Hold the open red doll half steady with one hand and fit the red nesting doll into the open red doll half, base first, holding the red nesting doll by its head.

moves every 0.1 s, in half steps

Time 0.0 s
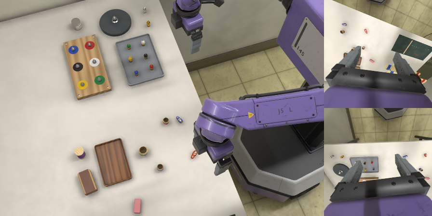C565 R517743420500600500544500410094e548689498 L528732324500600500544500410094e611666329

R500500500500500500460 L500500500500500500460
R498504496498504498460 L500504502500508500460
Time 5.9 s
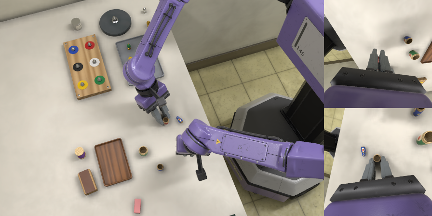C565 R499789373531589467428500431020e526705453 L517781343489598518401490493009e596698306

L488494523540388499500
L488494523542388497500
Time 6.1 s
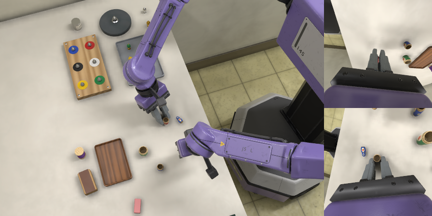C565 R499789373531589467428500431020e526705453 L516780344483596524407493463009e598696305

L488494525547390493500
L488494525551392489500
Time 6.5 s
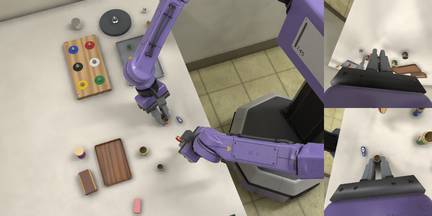C565 R499789373531589467428500431020e526705453 L514780348471589536444514418009e601692305

L489492521561400480500
L489492521564402476500
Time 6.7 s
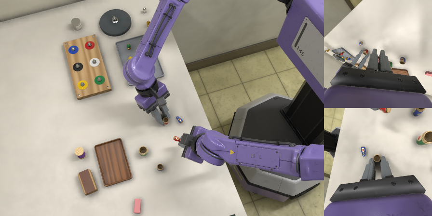C565 R499789373531589467428500431020e526705453 L513779350465584541469531410009e602692304

L488492523568406474500
L490492523570408470500
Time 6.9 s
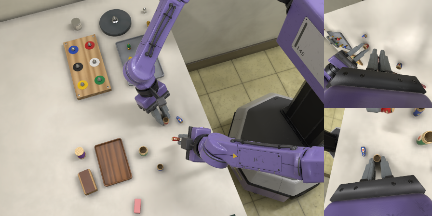C565 R499789373531589467428500431020e526705453 L512778352459579546495549413009e603692303

L490492523574412469500
L491492521576416465500
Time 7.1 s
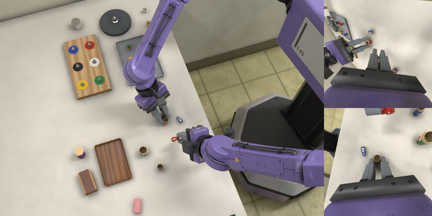C565 R499789373531589467428500431020e526705453 L512778354454573551520564426009e604693301

L491490521579420463500
L489490521581424461500
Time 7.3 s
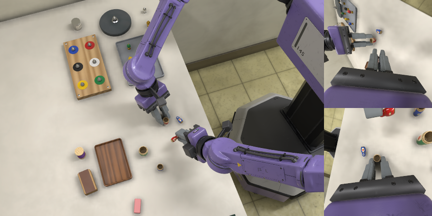C565 R499789373531589467428500431020e526705453 L511777356450567555541575448009e604695299

L491490521585426459500
L491490521587430458500
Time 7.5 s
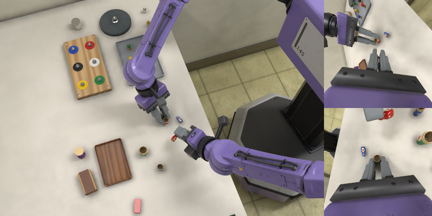C565 R499789373531589467428500431020e526705453 L510776357445559559558578476009e605699296

L491490521589436454500
L491490519591440452500
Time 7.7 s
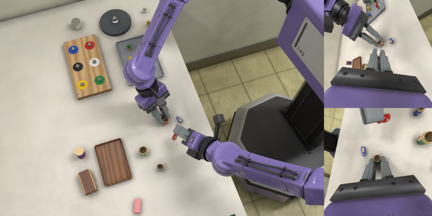C565 R499789373531589467428500431020e526705453 L509775359442552563569572505009e607704293

L491490519593446450500
L491488519595450450500
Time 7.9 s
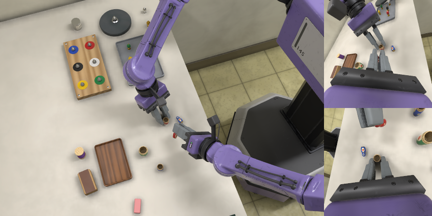C565 R499789373531589467428500431020e526705453 L509775361439544566575557533009e608710290

L491490519595454450500
L491490521591460452500
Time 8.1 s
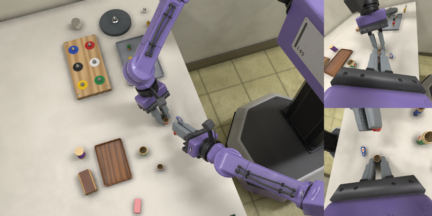C565 R499789373531589467428500431020e526705453 L508774362436535568576535554009e609717288

L484496523577470457500
L480502527560480468500
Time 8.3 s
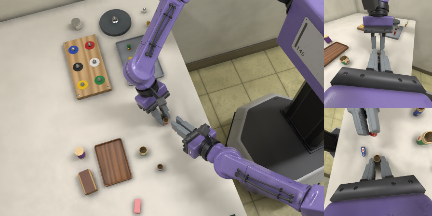C565 R499789373531589467428500431020e526705453 L507773364434529569574513566009e610723286

L476506527537488480500
L480508525
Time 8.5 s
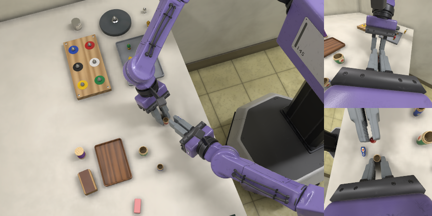C565 R499789373531589467428500431020e526705453 L505774366433525570572501569009e608727287

L487506515
hold
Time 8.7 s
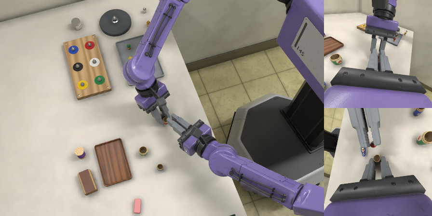C565 R499789373531589467428500431020e526705453 L504775368433524570572500569009e607729288

L498502502
hold
hold
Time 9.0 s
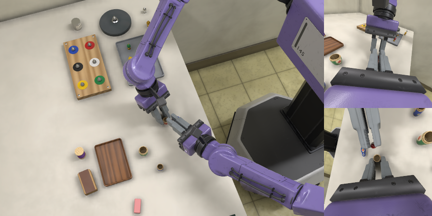C565 R499789373531589467428500431020e526705453 L504775368433524570572500569009e607730289

hold
L493500508
L485500517
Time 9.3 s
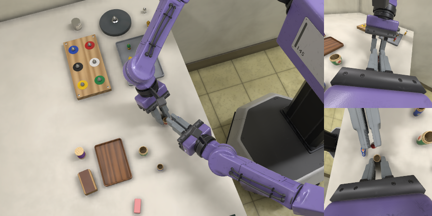C565 R499789373531589467428500431020e526705453 L504775368433524570572500569009e607730289

L476502527
L472504530
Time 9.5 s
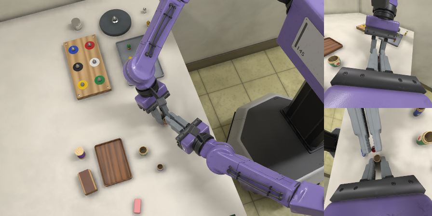C565 R499789373531589467428500431020e526705453 L502775370433524570572500569009e605730290

L474506526
L483508517
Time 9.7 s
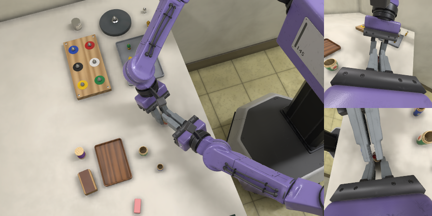C565 R499789373531589467428500431020e526705453 L500775372433524570572500569009e603731292

L491512507
L498518502
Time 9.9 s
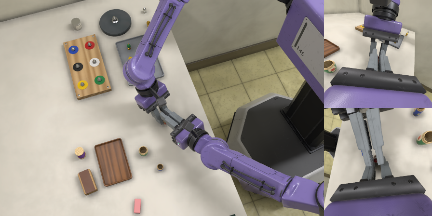C565 R499789373531589467428500431020e526705453 L499776373433524570572500569009e602732293

L502520498
L502518498
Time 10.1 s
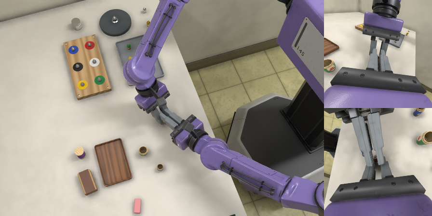C565 R499789373531589467428500431020e526705453 L499778373433524570572500569009e602733293

L504516496
L504514496
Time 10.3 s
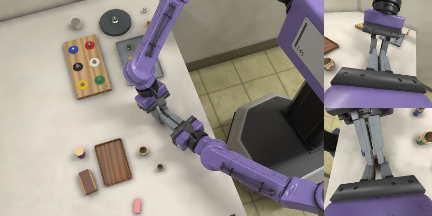C565 R499789373531589467428500431020e526705453 L499779373433524570572500569009e602734293

L504512496
L504510496
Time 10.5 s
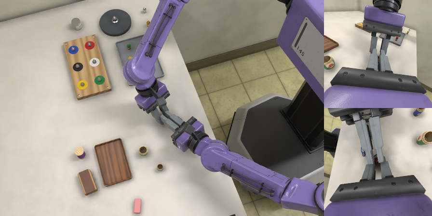C565 R499789373531589467428500431020e526705453 L499780373433524570572500569010e602735293

L504508496
L504508496
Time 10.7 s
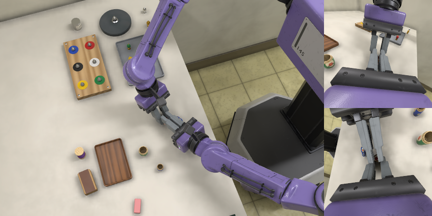C565 R499789373531589467428500431020e526705453 L499781372433524570572500569010e602735293

hold
hold
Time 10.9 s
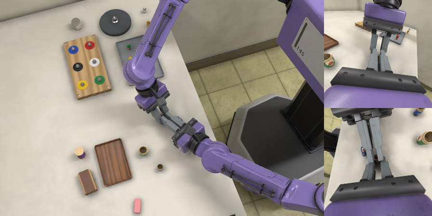C565 R499789373531589467428500431020e526705453 L500781372433524570572500569009e602735293

L500500500
hold
hold
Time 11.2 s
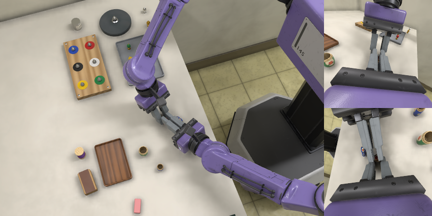C565 R499789373531589467428500431020e526705453 L500781372433524570572500569009e602735293

R500500500500500500509 L500500500500500500505
hold
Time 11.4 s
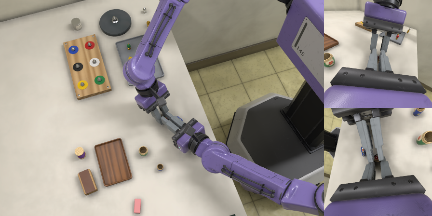C565 R499789373531589467428500431020e526705453 L500781372433524570572500569014e602735293

hold
hold
L500498500
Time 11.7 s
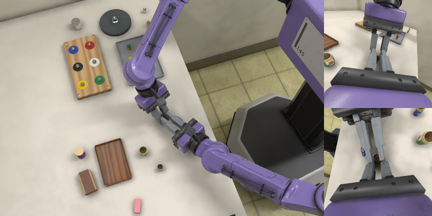C565 R499789373531589467428500431021e526705453 L500782372433524570572500569014e602735293

L502494500
R500500500500500500511 L504484496500500500503
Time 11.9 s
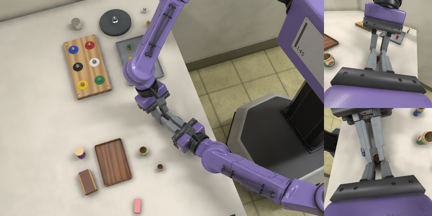C565 R499789373531589467428500431025e526705453 L500781372433524570572500569014e602735293

L509470493
L515452485500500500512
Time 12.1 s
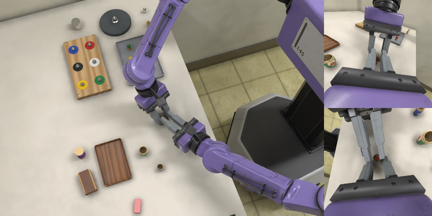C565 R499789373531589467428500431032e526705453 L500779371433524570572500569029e603734292

L527436480
R500496502 L542424477500500500511
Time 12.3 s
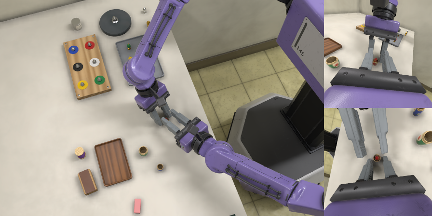C565 R499789373531589467428500431032e526705453 L502774370433524570572500569040e605731290

R498488504 L556416478
R493474510500500500503 L557422482500500500504
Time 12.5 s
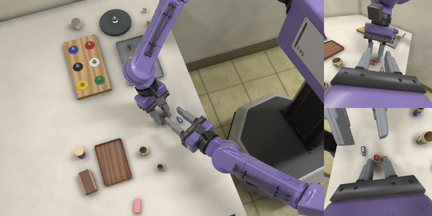C565 R498788373531589467428500431032e526705453 L507767368432524570572500570044e609726287

R489456517 L551436487
R482434529500500500509e506476530 L537458492
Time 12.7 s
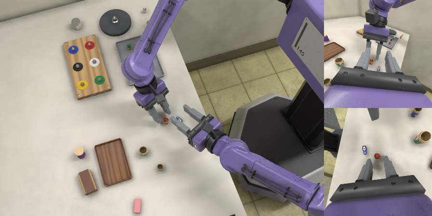C565 R498785375531589467428500431041e527704454 L511762367432524569572500570044e613722284

R477414541 L520476497
R477410545500500500504
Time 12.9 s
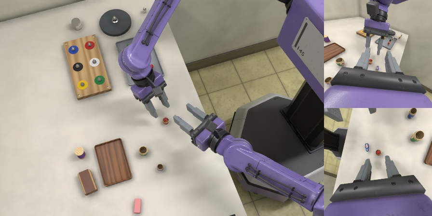C565 R496778378531589467428500431046e527702457 L512760366432524570572500570044e615720283

R479420539
R486444529
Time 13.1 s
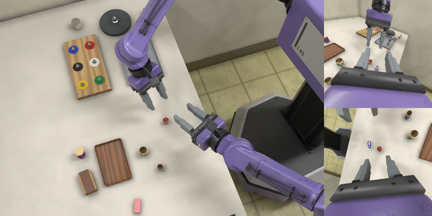C565 R494771381531589467428499431046e528699460 L512760366433524570572500570044e615720283

R493468516
hold
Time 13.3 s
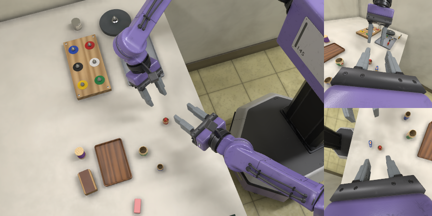C565 R494769382531589467428500431046e529697462 L513760366433524570572500570044e615720283

hold
hold
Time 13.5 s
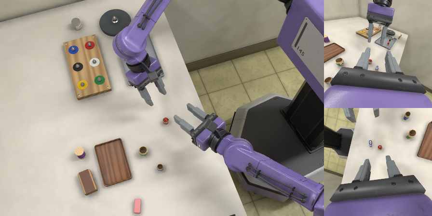C565 R493769382531589467428500431046e529697462 L512760366433524570572500570044e615720283

hold
hold
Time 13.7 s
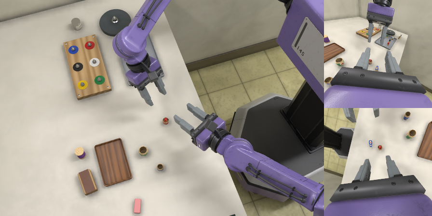C565 R493769382531589467428500431046e529697462 L512760366433524570572500570044e615720283

hold
hold
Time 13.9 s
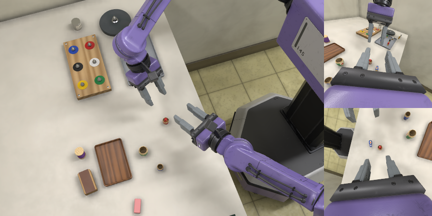C565 R493769382531589467428500431046e529697462 L512760366433524570572500570044e615720283

hold
hold
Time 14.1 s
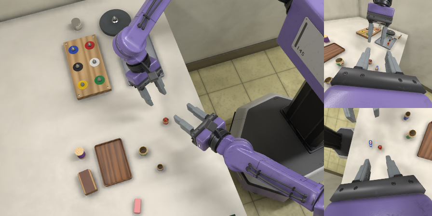C565 R493769382531589467428500431046e529697462 L512760366433524570572500569044e615720283

done
